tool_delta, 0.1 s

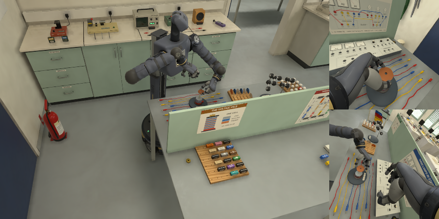R 203 889 1238, 1 99 11, 99 0 -13, 40, tips 15 9 116, 15 85 117, 7 43 74, -10 40 66, -22 39 60. L 331 1098 1338, -72 70 -2, -4 0 100, 29, tips 15 -16 124, 15 -76 125, 6 -45 64, -10 -43 57, -21 -41 52. Base. Camera 1238, 2 70 71, 100 -3 0

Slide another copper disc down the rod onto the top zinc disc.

R500500500500500500501t500500500i500501501m500500500r500500500l500500500 L503503506500500500485t500492499i501507499m500500500r500500500l501501501
